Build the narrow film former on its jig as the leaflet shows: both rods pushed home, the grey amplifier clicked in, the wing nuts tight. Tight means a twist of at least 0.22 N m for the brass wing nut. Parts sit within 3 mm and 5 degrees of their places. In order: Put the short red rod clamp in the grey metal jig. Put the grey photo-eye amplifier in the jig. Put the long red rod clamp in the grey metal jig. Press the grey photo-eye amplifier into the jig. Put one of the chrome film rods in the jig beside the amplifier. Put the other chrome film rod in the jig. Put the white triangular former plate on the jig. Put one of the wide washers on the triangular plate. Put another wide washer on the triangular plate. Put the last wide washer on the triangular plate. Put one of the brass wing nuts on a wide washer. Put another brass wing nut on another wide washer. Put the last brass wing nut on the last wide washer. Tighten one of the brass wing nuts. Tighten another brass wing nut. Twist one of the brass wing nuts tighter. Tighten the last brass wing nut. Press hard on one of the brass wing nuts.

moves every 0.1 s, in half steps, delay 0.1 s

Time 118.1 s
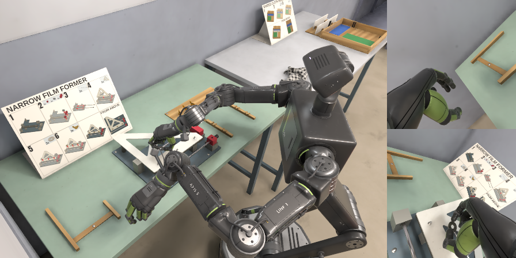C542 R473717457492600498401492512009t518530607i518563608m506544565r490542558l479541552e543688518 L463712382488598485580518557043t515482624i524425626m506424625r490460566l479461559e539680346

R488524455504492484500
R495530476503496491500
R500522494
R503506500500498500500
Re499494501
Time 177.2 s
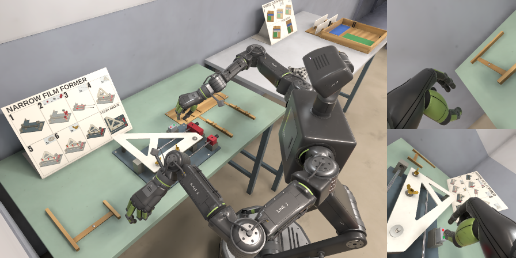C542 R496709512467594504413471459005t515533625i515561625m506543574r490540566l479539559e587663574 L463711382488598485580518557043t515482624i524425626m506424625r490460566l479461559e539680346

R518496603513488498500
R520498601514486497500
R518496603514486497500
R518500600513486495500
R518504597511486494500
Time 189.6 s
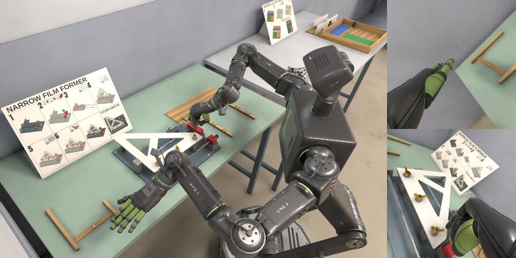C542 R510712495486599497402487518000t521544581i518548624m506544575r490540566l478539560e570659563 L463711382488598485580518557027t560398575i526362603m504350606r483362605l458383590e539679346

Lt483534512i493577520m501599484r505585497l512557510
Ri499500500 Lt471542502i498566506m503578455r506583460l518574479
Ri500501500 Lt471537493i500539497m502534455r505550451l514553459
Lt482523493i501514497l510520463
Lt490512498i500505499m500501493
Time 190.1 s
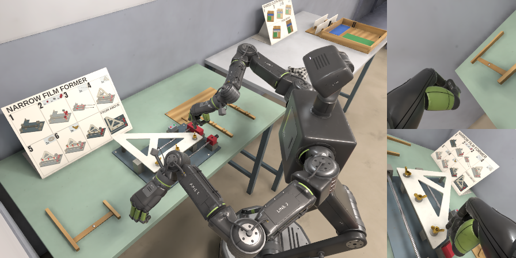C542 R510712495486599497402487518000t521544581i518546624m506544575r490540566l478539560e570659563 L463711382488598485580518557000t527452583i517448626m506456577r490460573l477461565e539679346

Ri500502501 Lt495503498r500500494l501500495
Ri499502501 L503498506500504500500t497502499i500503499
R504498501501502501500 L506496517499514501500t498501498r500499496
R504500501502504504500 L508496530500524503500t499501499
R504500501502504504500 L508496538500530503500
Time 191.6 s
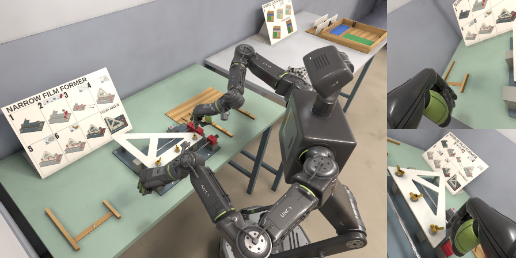C542 R512713495477597504407477527000t521544581i517548624m506544575r490540566l478539560e566659560 L467711410475597500596525487000t521456580i517452625m506457575r490460566l478461560e543682342

R507502501503506506500 L508498544502536504500e501498499
R506502503504506504500 L508498544504536504500e500498500
R506502503504506504500 L508498544504536504500
R507500501503506506500 L510496542503536503500
R506500500503506506500 L508498544503536503500
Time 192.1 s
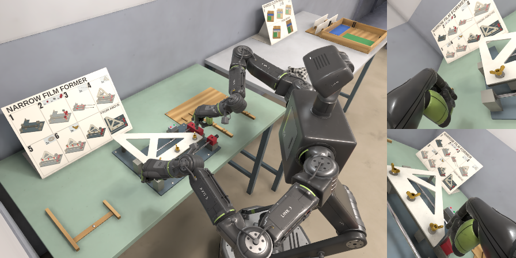C542 R513714496473596508409472531000t521544581i517548624m506544575r490540566l478539560e564660558 L468711422474596511585528456000t521456580i517452625m506457575r490460566l478461560e542681342

R506502503503506506500 L507500542503534503500
R504500501502506504500 L508502541503534503500
R506500500502504504500 L507500539503534503500
R506500500503504503500 L507500537503532503500
R504500501503504503500 L507502537503530503500
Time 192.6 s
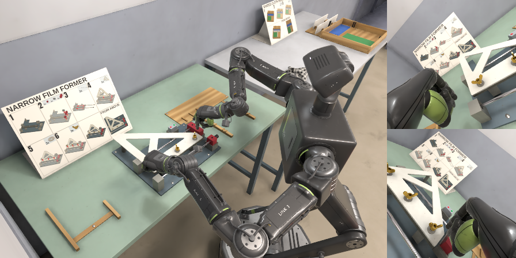C542 R514714496470595512412467535000t521544581i517548624m506544575r490540566l478539560e561661556 L470712433477595521567531432000t521456580i517452625m506457575r490460566l478461560e540682345

R503500503 L507502537503530503500
R504500501500502503500 L507502537503530500500
R504500501500502503500 L505502532503526500500
R504500501503504503500 L505502527501522501500
L503502517501514501500
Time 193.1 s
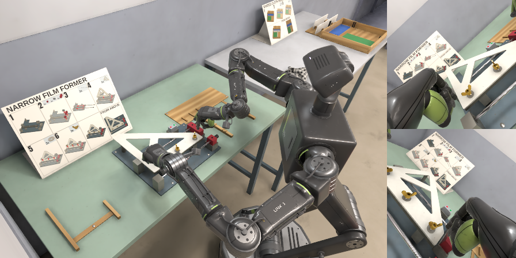C542 R514715497468594514414465537000t521544581i517548624m506544575r490540566l478539560e560662555 L471713442483594528548533419000t521456580i517452625m506457575r490460566l478461560e536684350

L502498507501506501500
Le497496503
hold
L503498500
hold
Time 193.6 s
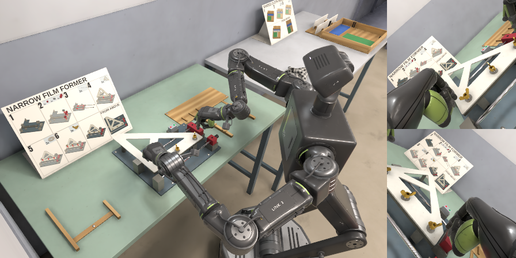C542 R514715497468594515414465537000t521544581i517548624m506544575r490540566l478539560e560661554 L471713443483594529546534418000t521456580i517452625m506457575r490460566l478461560e536684351

hold
R505512486 L514518508
R506524476 L524538515501502499500
R505528480 L519540512
R503522491 L503524506
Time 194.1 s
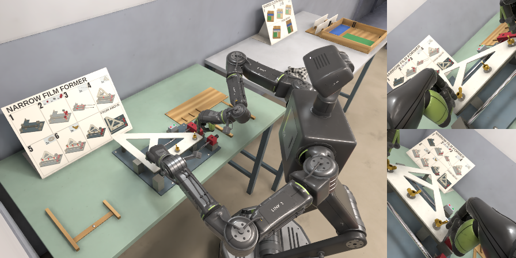C542 R515720493468594515414465537000t521544581i517548624m506544575r490540566l478539560e556665551 L474720445484594530545534417000t521456580i517452625m506457575r490460566l478461560e537687351

R504512484e485502483 L487510499
R502502472 L472500498
R489496465 L466496507
R477498472 L469498521
R466498490 L482498533i500498501
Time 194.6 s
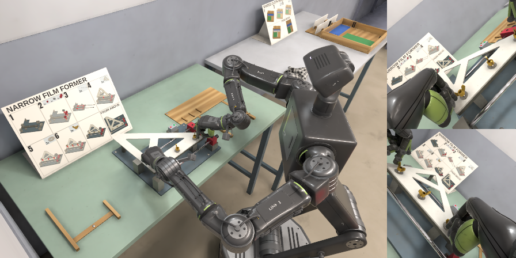C542 R511721486468594515414465537000t521544581i518546624m506544575r490540566l478539560e552666544 L467721448484594530545534417000t521456580i518456623m506457575r490460566l478461560e534688356

R463498507497498500500 L500498541i499495502
R472498523 L519498538i499496502
R483498536 L536498529i499495502e500490494
R500498541e525492532 L544498512e507492481
R517498538i499504502 L545498493
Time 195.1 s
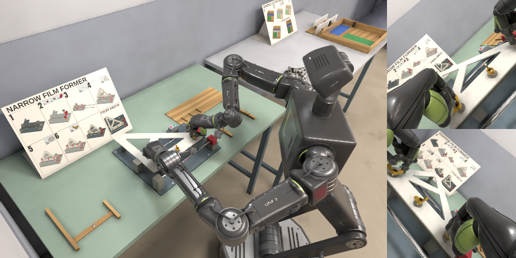C542 R506721492468594514414465537000t521544581i518545623m506544575r490540566l478539560e555665549 L471721454484594530545534417000t521456580i517449625m506457575r490460566l478461560e533687358

R532498528i499505502 L533500474
R541500515i499504501 L520500464i500501500
R541500495 L500500462i500502499
R535500475i500501500 L482498464
R519498463 L465498473i501506498
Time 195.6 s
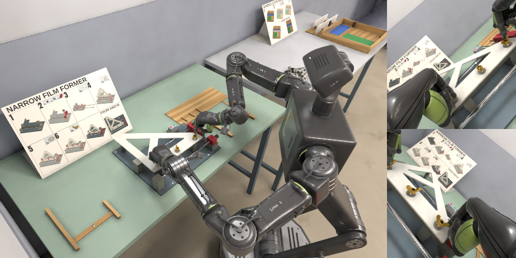C542 R515721493467594513414465537000t521544581i516555626m506544575r490540566l478539560e557666552 L474721446484594530545534417000t521456580i517450625m506457575r490460566l478461560e537687352

R502498458i501497499e471502461 L451500481i501509497
R483498462i501495499e475496462 L458500507i500503499
R470498471500500500500i501496499 L470498526i500501500e481496534
R462498488i501497499 L488496536i499497501
R462498508i500497499 L504496540i499496502
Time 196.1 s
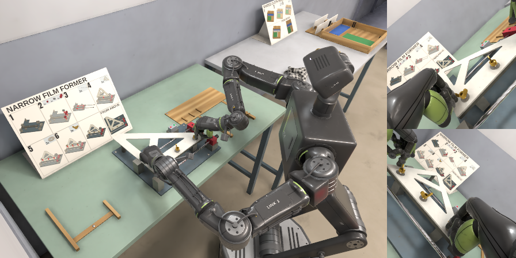C542 R510721486468594514414465537000t521544581i518546624m506544575r490540566l478539560e551665544 L466722449484594530545534417000t521456580i518458623m506457575r490460566l478461560e533687358

R474500528i500499500 L525498535i499496501
R485496539 L539498526i499496501
R504496542i499504501 L545498507i499496501
R521498536 L544498489i499496501
R535498525 L532500472i499496501
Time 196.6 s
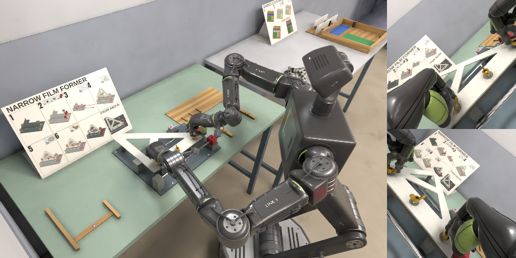C542 R507721494468594514414465537000t521544581i518545623m506544575r490540566l478539560e557665551 L474722453483594530545534417000t521456580i517453624m506457575r490460566l478461560e534687356

R543498510i499503501 L516500463i499496501
R541500492i499504501e496500496 L496498460
R532500472i499504501e480498475 L478498465
R516500460 L464500477
R499498458 L459498494i500498501
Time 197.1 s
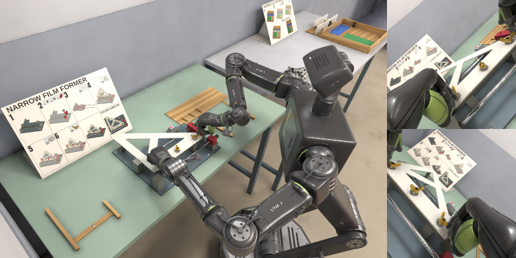C542 R515721491468594514414465537000t521544581i517548625m506544575r490540566l478539560e555666549 L472722445484594530545534417000t521456580i517453624m506457575r490460566l478461560e536687352

R481498465 L464498515
R467498477i499503501 L475498532
R463498495 L494498541i499494502e485492527
R465498514 L512498542i499495502
R477498530 L530498532i499496501
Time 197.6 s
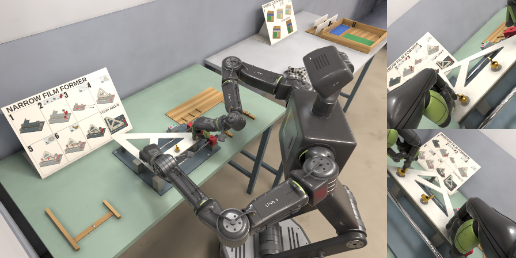C542 R507721487468594514414465537000t521544581i517546624m506544575r490540566l478539560e552666545 L467722452484594530545534417000t521456580i517451625m506457575r490460566l478461560e532687359

R490498540 L541498517
R508498541e526494533 L541498498i499498501
R525498535e525490532 L538498481i500504499
R537498519 L525500468i500504499
R541498503 L507500460i501506498
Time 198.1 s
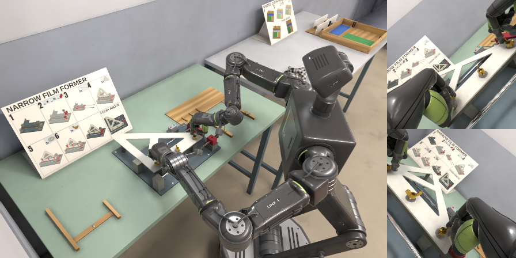C542 R511721496467594514414465537000t521544581i516553626m506544575r490540566l478539560e558665553 L476722450483594530545534417000t521456580i516447626m506457575r490460566l478461560e535686353

R538500483 L488500461i500503499
R529500470 L472498468i500502499
R509500462 L457498481i500503499
R492500462i501493498 L459498500i500503499
R491500475i501493498 L475498506i499497501
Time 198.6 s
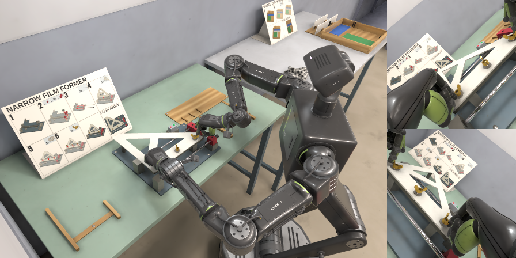C542 R514722489468594514414465537000t521544581i517549625m506544575r490540566l478539560e554667547 L469722446484594530545534417000t521456580i518454623m506457575r490460566l478461560e535687354

R494500489 L490498504i499498501
Li499498501
hold
R499496499 L502496504
R486496492 L496496516
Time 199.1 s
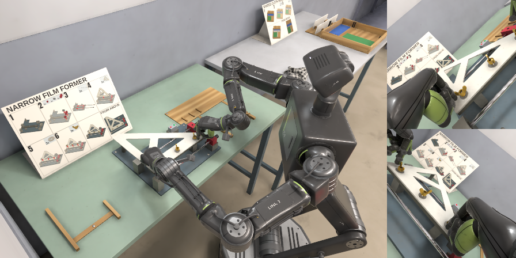C542 R514722488468594514414465537000t521544581i517546624m506544575r490540566l478539560e553667546 L468722446484594529545534417000t521456580i518454624m506457575r490460566l478461560e535687355

R471496489e493494487 L491496530
R465498499i500502501e499490499 L500498538i499496501
R466498518 L514498538i499495501
R478498532i499504501 L532498528
R495498540 L544498514
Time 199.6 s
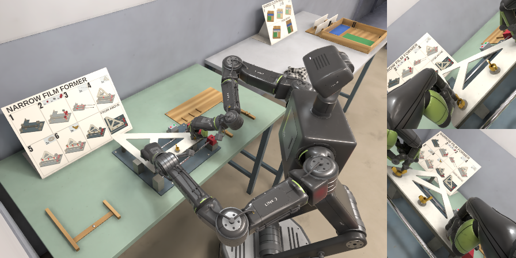C542 R506722489468594514414465537000t521544581i518545623m506544575r490540566l478539560e553666547 L469722453484594530545534417000t521456580i518455624m506457575r490460566l478461560e532687359

R515498539 L545498496i499496501
R529498533i499506502 L536500479i499495501e516492466
R539500517i499507502e515498519 L520500464
R544500500e501496501 L503498459i499496501
R536498479e487502488 L484498465500500500500
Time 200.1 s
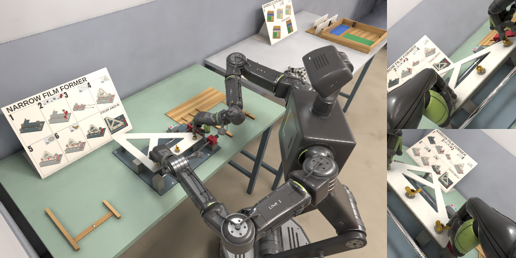C542 R513722495467594514414465537000t521544581i517550625m506544575r490540566l478539560e558665553 L475722447484594530545534417000t521456580i517449625m506457575r490460566l478461560e536685351

R525500465e475508468 L468500472i500499500
R507500460i499500500 L459500488
R491500461 L459498508i499497501
R472500471 L472498526i499496501
R463498484 L487496537i499496501
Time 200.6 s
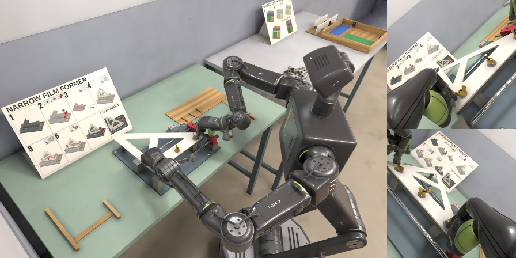C542 R513722487468594514414465537000t521544581i517548625m506544575r490540566l478539560e552667545 L467723447484594530545534417000t521456580i518455624m506457575r490460566l478461560e534686356

R462498502i500501500 L505498541
R469498521 L524498536i499497501
R483496536e520492528 L537498522i499496501
R500496541i499503501e525490532 L543498507i499496501
R518498536i499504501e525494532 L541500489i499499501
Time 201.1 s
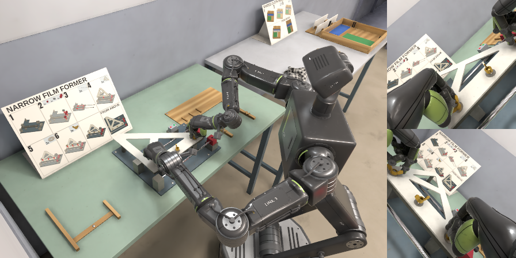C542 R506722493468594514414465537000t521544581i518545624m506544575r490540566l478539560e555666549 L473723453483594530545534417000t521456580i516447626m506457575r490460566l478461560e533686357

R530498529 L532498475i500500501
R540500513i499504501 L512500464
R542500496i499505502 L493502463i500503499
R532502478i499504501 L482502472i500504499
R518502467i499503501 L474502478i500505498
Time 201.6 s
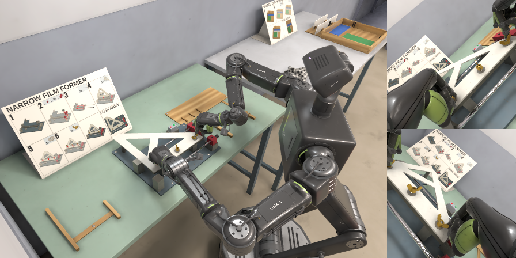C542 R515722494467594514414465537000t521544581i517551625m506544575r490540566l478539560e557667552 L475723449485594530544534417000t521456580i517446626m506457575r490460566l478461560e536686352

R501502465 L464500480i500505498
R488502469i500499500 L456500483i500507497
R480500475e485492478 L447500491i500507498
R473498479i500498499e490490485 L441500501
R462498491 L442502506i499499500
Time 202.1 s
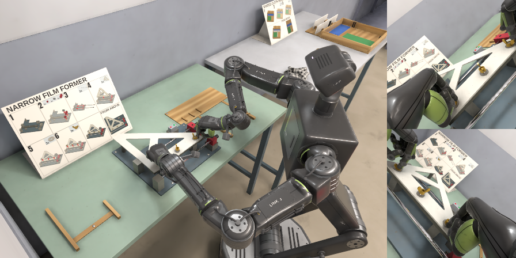C542 R513722489468594514414465537000t521544581i517548624m506544575r490540566l478539560e552667545 L472722453487594531543534416000t521456580i519461621m506457575r490460566l478461560e533687358

R451498503i500501500 L448502508i499496501
R455498515i499505502 L487504529i499500500e486490526
R468496530i498509504 L506496531i500499501
R480496542i497514506 L510494521
R488496544i497515507 Li500497501
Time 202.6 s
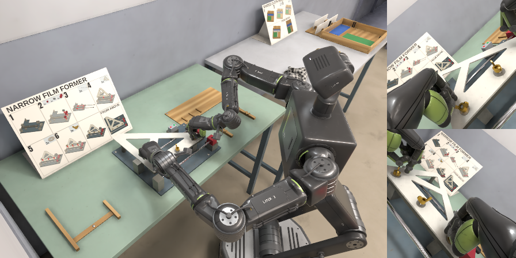C542 R504722490468594512413466535000t521543581i520533617m506544575r490540566l478539560e554666548 L466723455484594530545534417000t521456580i518454624m506457575r490460566l478461560e530686363

R493496540i496521509
Ri496519508
Ri495525510
R495496534i495527509
R495496534i495528509
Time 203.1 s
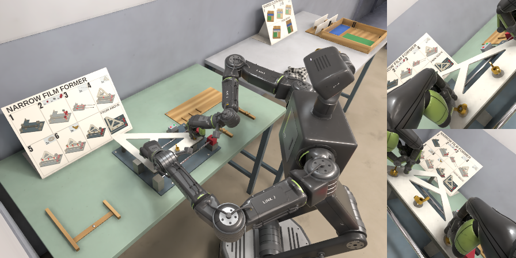C542 R504722491468594512413466535000t521542581i520535619m506544575r490540566l478539560e556666550 L466723456483594530545534417000t521456580i518454624m506457575r490460566l478461560e530686363

Ri495529509
Ri495531509 L502498507
Ri494532509 L502498510
Ri494534509
Ri494535509
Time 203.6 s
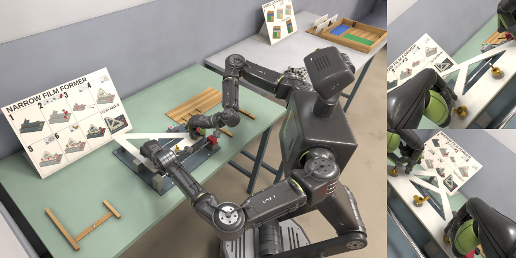C542 R505722491468594512413466535000t521542581i519536620m506544575r490540566l478539560e556666550 L466723456483594530545534417000t521456580i518454624m506457575r490460566l478461560e530686364

Ri494537509 L503498506
Ri493538508
R495496531i493540508 L503496506
R502496518i493541508 L504482504
R509494503i493541508 L504466498
R511484494i494537507e485490481 L501464479
R510470490i494534504e487482479 L496472460
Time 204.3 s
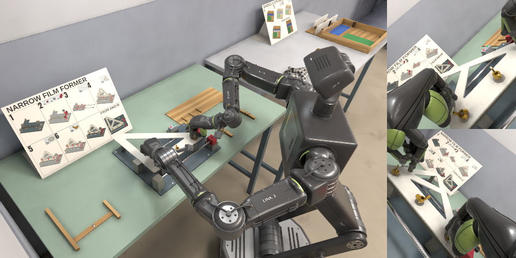C542 R507722489468594513413466536000t521544581i517553626m506544575r490540566l478539560e554666547 L466718455483594530545534417000t521456580i518454624m506457575r490460566l478461560e530683362

R504458496i495529502e494476489 L496488455
R504458496i500502500 L498498465
R504472498i502484498 L501500479
Ri503480498 L501500493
Ri502488498
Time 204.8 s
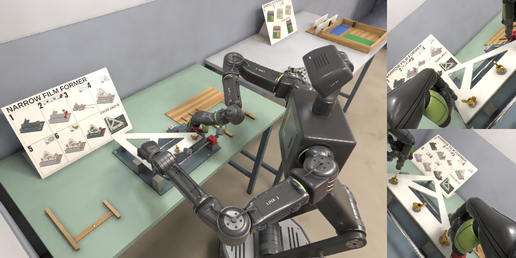C542 R508714488468594514414465537000t521544581i516557627m506544575r490540566l478539560e553662546 L465717448483594530545534417000t521456580i518454624m506457575r490460566l478461560e533683357

Ri501491498
hold
hold
L503496500
L503496497
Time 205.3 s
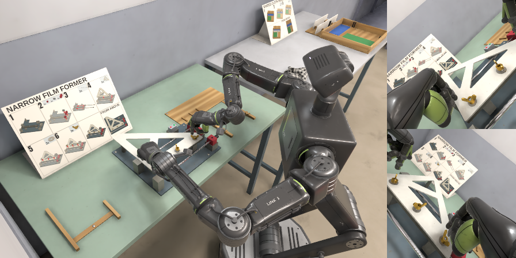C542 R507715488468594514414465537000t521544581i517548625m506544575r490540566l478539560e553662546 L465717447484594529545534417000t521456580i518454624m506457575r490460566l478461560e533683357

hold
L503498497
hold
hold
L521512492
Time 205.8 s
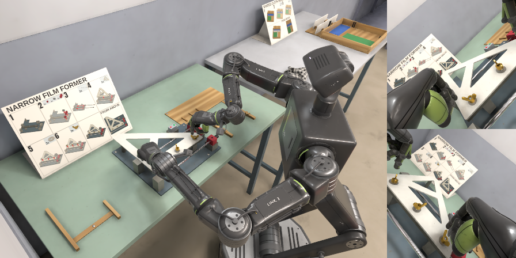C542 R507715488468594514414465537000t521544581i517548625m506544575r490540566l478539560e553662546 L465717447483594530545534417000t521456580i518454624m506457575r490460566l478461560e533683356

L539524485
L531528488
L511520497
L497514503
L492504509
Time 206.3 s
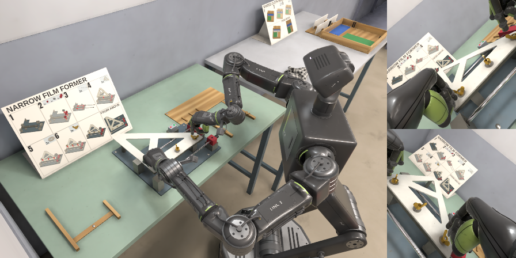C542 R507715488468594514414465537000t521544581i517548625m506544575r490540566l478539560e553662546 L470723445484594529545534417000t521456580i518454624m506457575r490460566l478461560e536686353

L496498510
L504494510
L495494517
L482496527
L481498534i499498501
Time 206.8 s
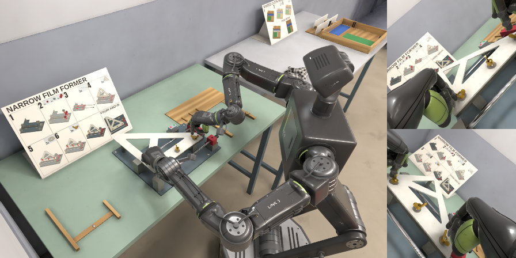C542 R508714488468594514414465537000t521544581i517548625m506544575r490540566l478539560e553662546 L467723448484594529545534417000t521456580i518456623m506457575r490460566l478461560e533686357

L488498538i499498501
R501498501 L501496537i499497501
L509496531i499496501
L509496517i500498501
L506498506e497494503
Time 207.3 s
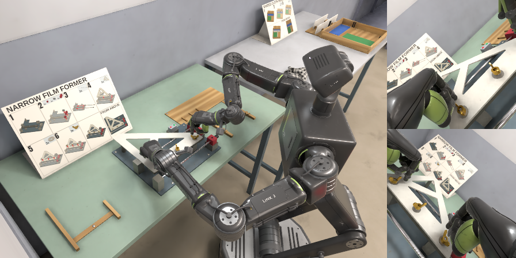C542 R507714488468594514414465537000t521544581i517548625m506544575r490540566l478539560e553662546 L467723457484594529545534417000t521456580i517453624m506457575r490460566l478461560e531686363

hold
hold
L503480500
L503462497
L501462479
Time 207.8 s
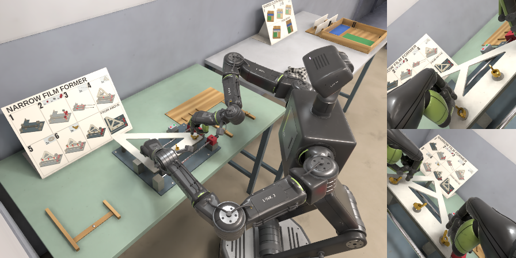C542 R507714488468594514414465537000t521544581i517548625m506544575r490540566l478539560e553662546 L467718456483594530545534417000t521456580i517452625m506457575r490460566l478461560e530684362

L496476458
L493490452
L496498463
L500502480
hold
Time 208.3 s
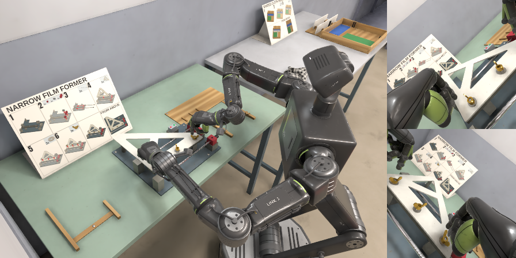C542 R507714488468594514414465537000t521544581i517548625m506544575r490540566l478539560e553662546 L465717447483594530545534417000t521456580i517452625m506457575r490460566l478461560e533684357

L503498500
hold
L509500503
L540512522
L569524535
L553526528e505502491
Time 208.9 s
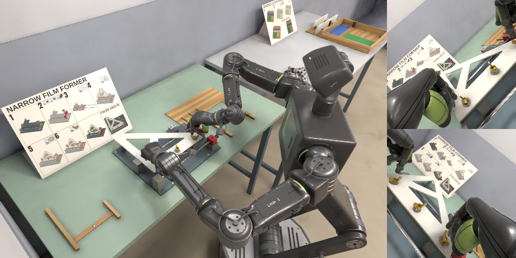C542 R507714488468594514414465537000t521544581i517548625m506544575r490540566l478539560e553662546 L474720451483594530545534417000t521456580i517452625m506457575r490460566l478461560e534685355

L521520509
L507510490
L505504477
L501498473
L492500476
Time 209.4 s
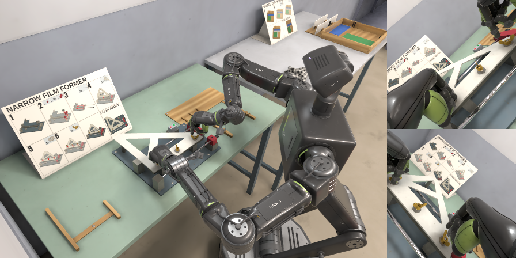C542 R507714488468594514414465537000t521544581i517548625m506544575r490540566l478539560e553662546 L475723448483594530545534417000t521456580i517450625m506457575r490460566l478461560e536685352

L484500482
L479500491i500502499
L476498496i500503499
L473496499i500502499
L471496511i500501500
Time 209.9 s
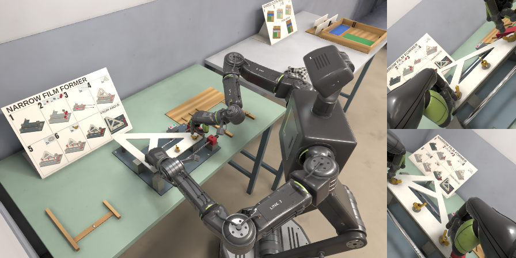C542 R507714488468594514414465537000t521544581i517548625m506544575r490540566l478539560e553662546 L470723446484594530545534417000t521456580i518456623m506457575r490460566l478461560e535686353

L472496526
L480496536i499496502
L487496540i498491504
L495496543i496484506
L503496544i495480508
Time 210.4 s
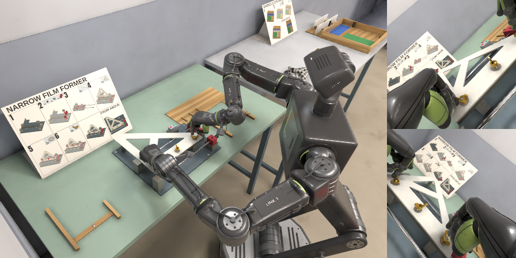C542 R507714487468594514414465537000t521544581i517548625m506544575r490540566l478539560e553662546 L466723451484594529545533417000t521458581i521469616m506457575r490460566l478461560e532686360

L505496541i496482509
Li494473512
Li494475512
Li493468513
L509496531i494472512
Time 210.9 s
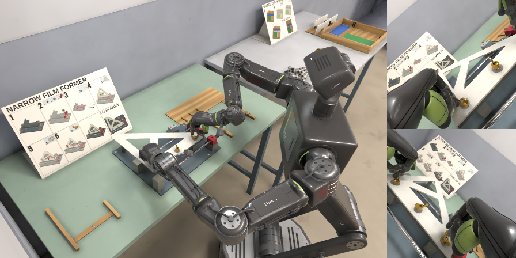C542 R507714487468594514414465537000t521544581i517548625m506544575r490540566l478539560e554662547 L466723452483594528545533417000t521458581i521471615m506457575r490460566l478461560e531686361

R496496502500496500500 L512496514i492465512e503494491
R489494497500492500500 L515494495i492465511
R487494496500490500500 L516490480i493467510
R488494492499490501500 L515482470i494471507
R486492486499488501500 L513456463500496503500i495475504
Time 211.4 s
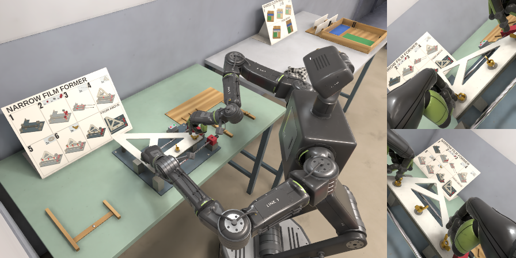C542 R505714487467594512412465532000t521544581i517548625m506544575r490540566l478539560e554662547 L468722447484594529545533417000t521456580i516447626m506457575r490460566l478461560e534685355

R483492483500486500500 L516438457496492504500i496482502
R481494485501484501500 L520444433493488507500i499499500
R481496485500484500500 L523460412490484507500i501509498
R480498486500484500500 L526470400489482509500i502511498
R480500486499484501500e501496501 L526470400489482509500i501507498e556474435
